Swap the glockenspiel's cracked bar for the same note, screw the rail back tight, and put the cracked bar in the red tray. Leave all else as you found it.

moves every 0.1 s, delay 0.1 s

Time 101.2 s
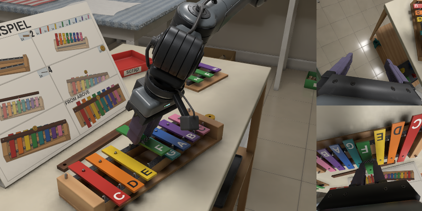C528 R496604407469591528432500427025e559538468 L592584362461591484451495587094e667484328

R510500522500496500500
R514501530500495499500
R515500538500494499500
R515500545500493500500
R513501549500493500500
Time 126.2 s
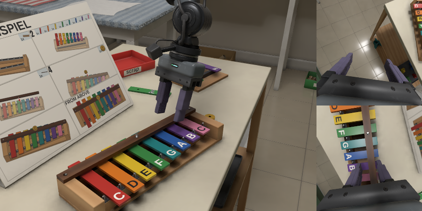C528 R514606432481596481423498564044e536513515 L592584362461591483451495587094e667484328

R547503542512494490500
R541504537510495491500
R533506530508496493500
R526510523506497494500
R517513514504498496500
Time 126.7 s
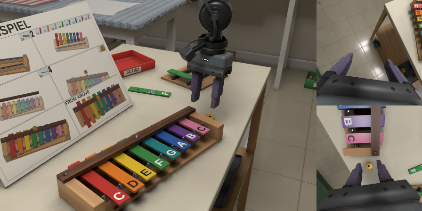C528 R537609453498600498417500556044e537512522 L592584362461591483451495587094e667484328

R508514507502499498500
R503512502
R501509501
R500505500
hold
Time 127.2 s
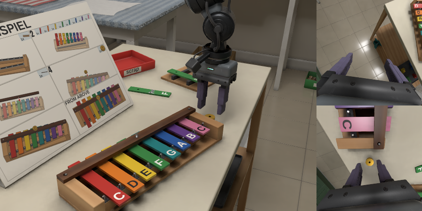C528 R539614454500600500417500555044e538514522 L592584362461591483451495587094e667484328

hold
R500500500
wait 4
R499505500501500500500
R499511501
R500514500e501503496
R500515501500499500500e501503496
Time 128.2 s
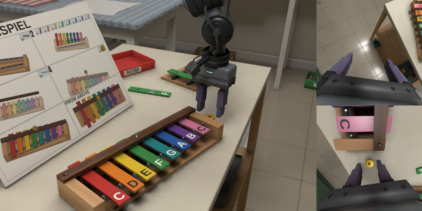C528 R539617454500600500417500555044e539515521 L592584362461591483451495587094e667484328

R499512500
R501509500
hold
R500501500
R499500500500500500460
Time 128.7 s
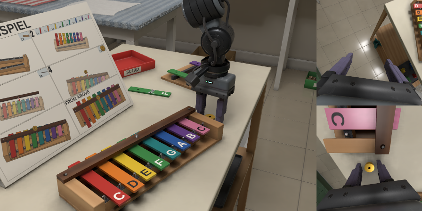C528 R539622455500600500416500554044e539517520 L592584362461591483451495587094e667484328

R500500500500500500460
R500500500500500500460
R500500500500500500460
R500500500500500500473
hold
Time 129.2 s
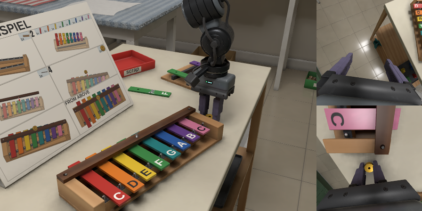C528 R539622455500600500416500554024e539517520 L592584362461591483451495587094e667484328

hold
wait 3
R500498500
R500495500
R500490500
R499486500
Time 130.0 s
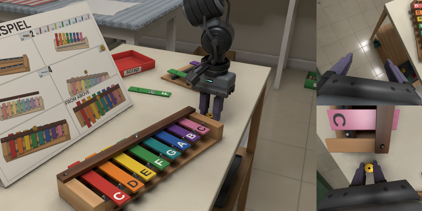C528 R539620455500600500416500554024e539516520 L592584362461591483451495587094e667484328

R499482499
R497478498
R492477493
R487479488
R479483480
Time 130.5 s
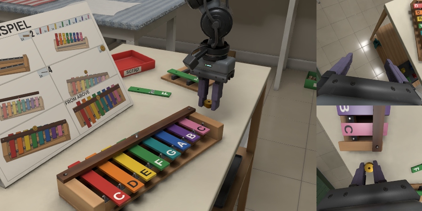C528 R536609452500600500416500554024e536512520 L592584362461591483451495587094e667484328

R472488474500499500500
R464493467500498500500
R459497462500498500500
R456499459500498500500
R456499459
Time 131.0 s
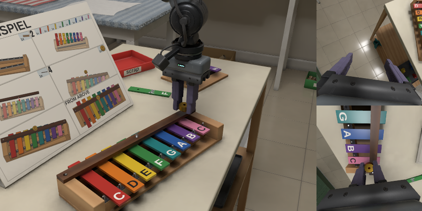C528 R516605434501600500414501552024e533513500 L592584362461591483451495587094e667484328

R458500462500499501500
R462500465500498501500
R468500471
R475500477
R483501486
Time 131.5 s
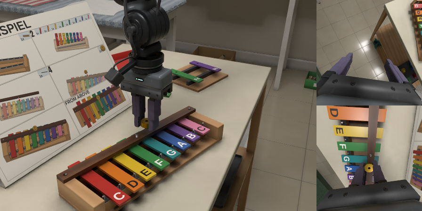C528 R497605416501600500413501550024e535509471 L592584362461591483451495587094e667484328

R490501492500499501500
R495501497
R498500499
hold
hold
hold
